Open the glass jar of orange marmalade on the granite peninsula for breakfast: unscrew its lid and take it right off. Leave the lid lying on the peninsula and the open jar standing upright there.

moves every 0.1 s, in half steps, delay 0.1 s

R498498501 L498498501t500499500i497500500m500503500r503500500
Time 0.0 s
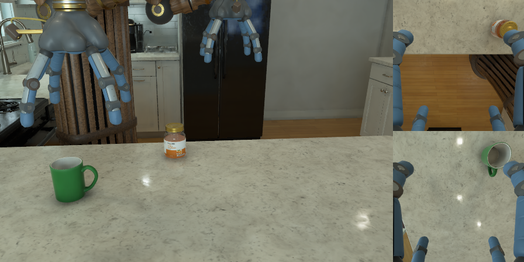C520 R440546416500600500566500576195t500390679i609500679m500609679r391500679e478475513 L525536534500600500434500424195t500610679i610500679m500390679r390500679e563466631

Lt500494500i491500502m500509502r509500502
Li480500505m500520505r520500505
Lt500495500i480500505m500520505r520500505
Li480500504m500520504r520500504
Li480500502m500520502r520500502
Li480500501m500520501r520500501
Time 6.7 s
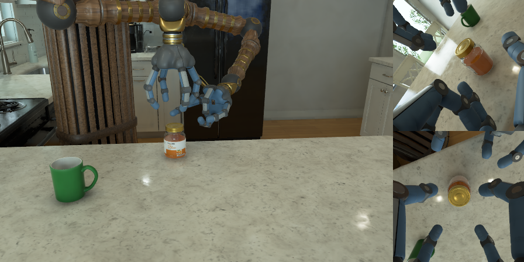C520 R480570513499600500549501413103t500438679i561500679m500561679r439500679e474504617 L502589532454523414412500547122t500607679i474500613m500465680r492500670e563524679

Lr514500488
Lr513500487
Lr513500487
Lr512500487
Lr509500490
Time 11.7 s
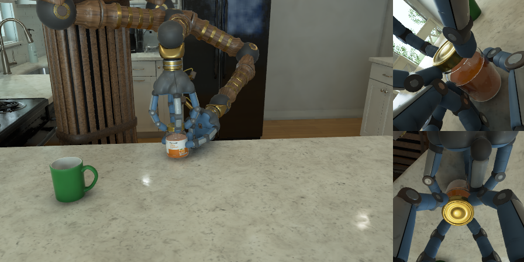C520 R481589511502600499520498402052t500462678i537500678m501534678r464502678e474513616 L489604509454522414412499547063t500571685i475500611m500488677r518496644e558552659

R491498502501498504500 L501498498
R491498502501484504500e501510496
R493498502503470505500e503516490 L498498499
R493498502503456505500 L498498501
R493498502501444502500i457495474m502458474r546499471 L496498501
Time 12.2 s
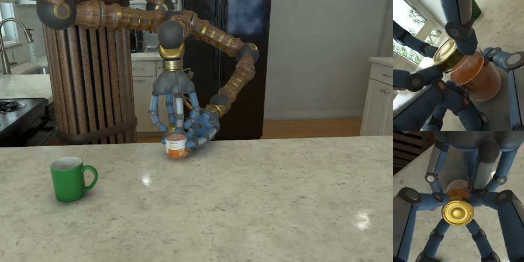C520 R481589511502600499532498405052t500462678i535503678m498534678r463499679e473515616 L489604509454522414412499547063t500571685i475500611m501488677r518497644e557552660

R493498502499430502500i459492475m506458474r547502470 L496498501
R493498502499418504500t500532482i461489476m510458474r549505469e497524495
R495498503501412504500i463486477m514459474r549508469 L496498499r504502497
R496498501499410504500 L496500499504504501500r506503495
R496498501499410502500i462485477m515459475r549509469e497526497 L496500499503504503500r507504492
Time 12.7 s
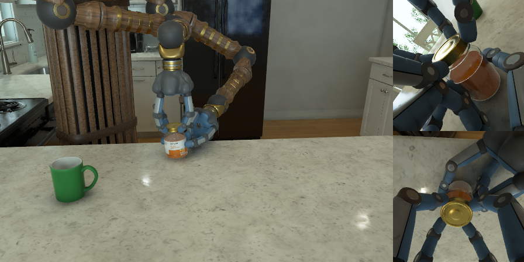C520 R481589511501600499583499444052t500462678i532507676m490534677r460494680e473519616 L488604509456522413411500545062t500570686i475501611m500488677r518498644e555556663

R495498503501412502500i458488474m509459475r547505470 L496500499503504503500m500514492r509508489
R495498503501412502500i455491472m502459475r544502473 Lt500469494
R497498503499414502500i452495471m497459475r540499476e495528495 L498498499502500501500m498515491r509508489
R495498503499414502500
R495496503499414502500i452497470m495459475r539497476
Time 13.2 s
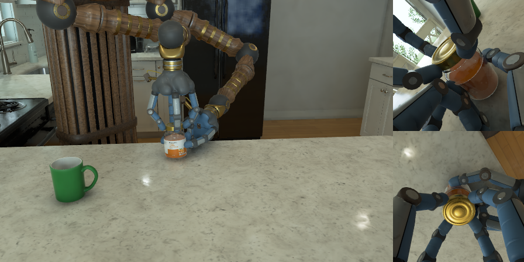C520 R481589511501600499597499524052t500462678i540498680m505534677r467503676e471526615 L488605510454522414412496547062t500569686i475501611m502487678r518498644e557552660

R496498501500416500500
R496498501500416500500e504488499 L499498498502500501500
R496498501499416502500
R498498501499416502500
R496498501499414502500r540497476
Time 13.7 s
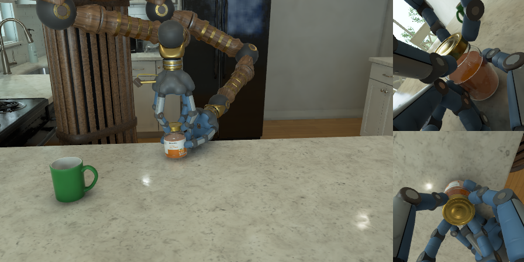C520 R481589511501600499549500587052t500462678i539499679m503534677r466501677e471528615 L488605510454522414412496546062t500569686i475501611m501487678r518498644e557553660

R496496501500416500500e504488499
R496496501500416500500e506476500
R496496501500416500500
R496498501500416500500i452497470m496460476r540497477
R498498501500416500500e500512494
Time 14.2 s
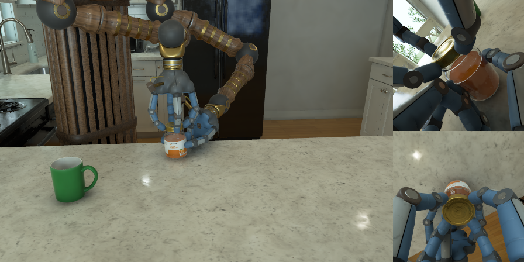C520 R481589511501600499470501595052t500462678i539499679m503534677r466501677e471528615 L488605510454522414411495546062t500569686i475501611m500487678r518498644e557552660

R498498501499416502500e504484499
R498498501499416502500i451497469m496459475
R498496501500416500500
R498496501500416500500
R498498499499416502500e504498495
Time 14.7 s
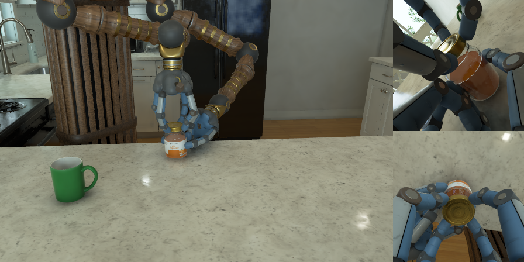C520 R480589511501600499410501544052t500462678i538501679m501534678r466501678e471529615 L488605510454522414412495546062t500569686i475501611m500486678r518498643e557552660

R498498499499416502500e508474500
R498496501501416502500
R498496501499416502500 Lr504504499
R498498501499416502500i453494470m500459474r542498474 Lr505505499
R498496501502416501500e507484498 Lr507507498
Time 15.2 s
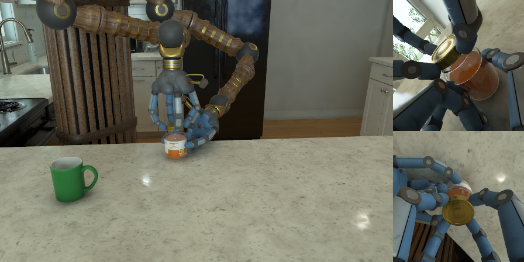C520 R480589511501600499406500465052t500462678i537502678m500535678r465500678e471529615 L488605510454522414412495546063t500568686i475501611m500486678r518498643e558552660

R498498501502416501500e509476496 Lt500469494m499517490r508509497
R499498502500420500500 Lr508509496
R499500502500432500500 Lr508509494
R498496501500448500500
R498490501500472500500 L494498498
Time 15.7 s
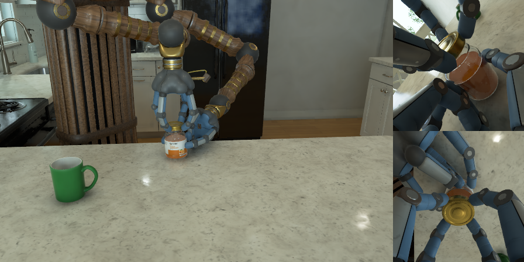C520 R480588511501600499456500410052t500462678i537502678m500535678r465500678e471529615 L488605510454522414412495547063t500568686i476500611m501485678r519497644e558552660

R498482501t501532482i454493470 L494500498
R498476501 L494502498
R496476499
R498486499 L496504499
hold
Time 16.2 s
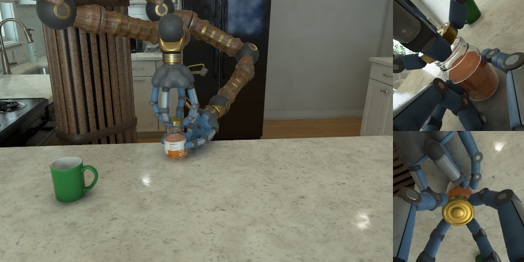C520 R480584512501600499468499405052t500462678i537501678m500534678r465500678e472527615 L488605510454522414412495547063t500568686i476500611m501485678r519497645e557552660

hold
hold
hold
hold
R494500498
Ri454492471m500460476r542499475
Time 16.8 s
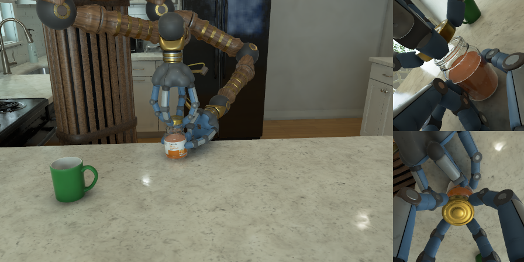C520 R481584512501600499467500406052t500462678i537501678m500534678r465500678e472527615 L488605510454522414412495547063t500568686i476500611m502485678r519497645e558552659

R496500499
hold
hold
Lt500499502m500492501r502504496
Lt500508501r502507494
Lt500509501m500492501r503509493
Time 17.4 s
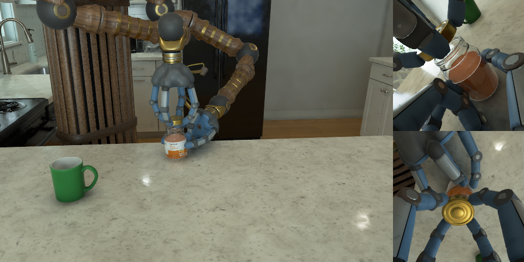C520 R480584512501600499467500406052t500462678i537500678m501534678r465500678e472527615 L488605510454522414412495547064t500568686i476500611m502484678r519497645e557552659

Lt500514499m500492500r506508490
Lt500504500m500492500r509505488
Lt500497500i500499503m500492500r509501489
Lt500494500m500493500r509497491
Lt500496500m500496500r509492493
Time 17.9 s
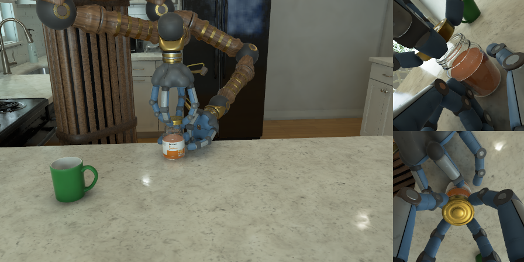C520 R480584511501600499467500406052t500462678i537500678m501534678r465501678e472527615 L488606509454523414412495546087t500579687i474501610m502472679r518505643e557552659

Lt500497499r508491493
Lt500503501r506495495
Lt500505501r504500495
Lt500505501r503502496
R496498499 Lt500514497m499500500
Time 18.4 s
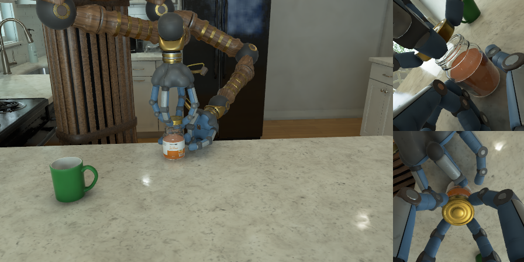C520 R480584511501600499467500406052t500462678i537500678m501534678r465501678e472527615 L488606509454523414412495546091t500579687i475499610m502468679r518498647e557553659

R495494490500508500500 Lt500518495
R490488478500516500500 Lt500518494m499500500
R480486455502518501500 Lt500513495m499500500
R471488434502518501500t501532482i453492470m499460476r541498475 L498498499t500508496
R466498415500518500500 L501498504
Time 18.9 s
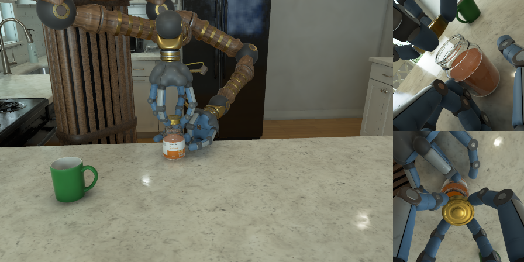C520 R478582506500600500458500409052t500462678i537500678m501534678r465501678e475525609 L488606510454523414412495546114t500601681i475500610m501468679r517500647e557553660

R462510406500518500500 L504498514t500502499
R460526407500518500500e530520402 L511494528
R462542414498518499500 L518490538t500501500
R468564430498518499500 L524486548
R476580447498516499500 L524482553e517444534
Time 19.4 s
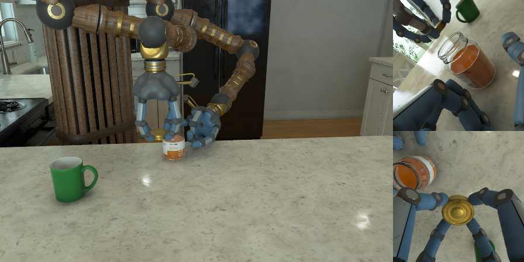C520 R469587482500600501443500418052t500462678i537500678m501534678r465500678e485528583 L491605515454523414411495546118t500606679i475500610m500468679r517500647e559548665

R484582468498510499500 L526480553e515442535
R492576485 L524476553e514438531
R495562495 L522478546e514440525
R496548499 L518480538e511448520
R496532499 L511484526e507462510
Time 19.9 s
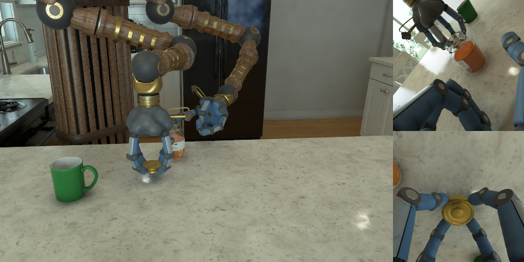C520 R466608473500600501436500423052t500462678i537500678m501534678r465500678e484538575 L499599530454523414411495546118t500606679i475500610m500468679r517500647e562533676

R498518499 L506490514e505476504
R498508501t501532482m499461477r541498476 L500494506
Rt501532483 L498498501
Rt501532483
Rt501532482
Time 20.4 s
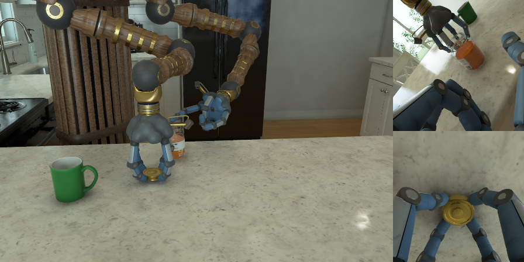C520 R466612473500600500437500423052t500462678i537500678m500534678r465500678e483540575 L501597534454523414411495546118t500606679i475500610m500468679r517500647e562528679

Rt501525488i463494480m499470484r532498484
Rt500509497i486497495m500489496r512499496
Rt500499500i500500501m500501500r500500501
Rt500499500i501500500r499500500
R498504499t500499500i501500500m500501500r498500500
Rt500499499i502500499m500501499r498500499
Rt500495500i506499500m500507500r493500500
Rt500491500i509499500m500512500r489500500
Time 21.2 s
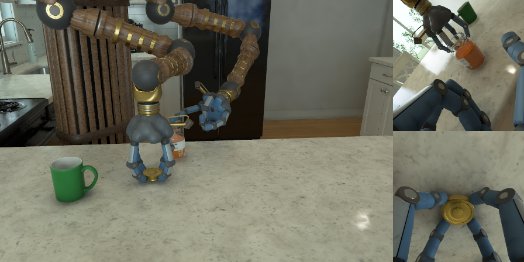C520 R466612473500600500437500423058t500459679i540501678m501537678r462500678e483540575 L501597534454523414412495546118t500606679i475500610m500468679r517500647e562528679

Rt500490501i509499501m499513501r488500501
Rt500492501i508500501m499511501r490500501
R498500501t500494501i506500501m499508501r493500501
R498494501t500499500i501500500m500501500r499500500
R498482501t500509498i487500497m500487497r513500497
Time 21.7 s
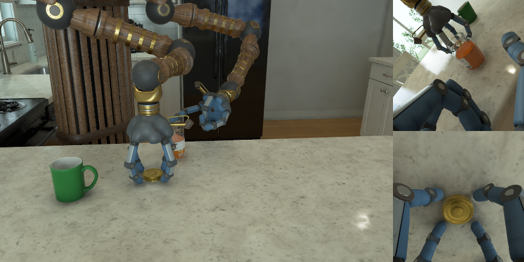C520 R466612473500600500437500423082t500449679i549500678m500550678r450500678e483540575 L501597534454523414412495546118t500606679i475500610m500468679r517500647e562528679

R498462501t500521493i471500490m500470490r529500490
R496444501t500529488i460500481m500460481r540500481
R496430499t500497502i506500503m500505503r494500503
R496422499t500484507i525500510m500524510r476500510
R498424499i528500511
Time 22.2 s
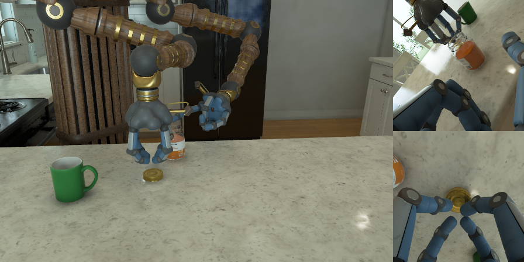C520 R466601473500600500437500423029t500471671i519500668m500520668r480500668e485535575 L501597534454523414412495546118t500606679i475500610m500468679r517500647e562528679

R498430499
R496444499
R498460499
R498480499
hold
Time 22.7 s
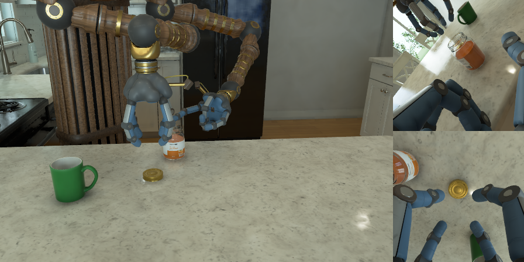C520 R466583473500600500437500423074t500453679i547500679m500547679r453500679e487525574 L501597534454523414412495546118t500606679i475500610m500468679r517500647e562528679

hold
hold
hold
hold
hold
